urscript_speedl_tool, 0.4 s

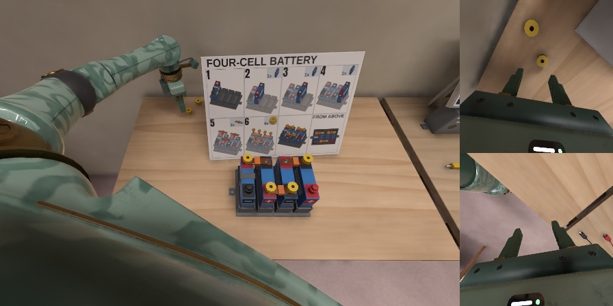R 474 420 57, 1 100 1, 58 -1 82, 60. L -188 550 561, 0 100 0, 41 0 -91, 52. Base. Camera 608, 0 85 53, 100 0 0

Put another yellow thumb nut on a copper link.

speedl(in_tool([0.000, 0.000, -0.001, 0.00, 0.00, 0.00]), a=5) # right
rq_move(115) # right
speedl(in_tool([0.009, 0.004, 0.003, 0.00, 0.00, -0.01]), a=5) # left
rq_move(133) # left
set_base([0.000, 0.000, 0.000])
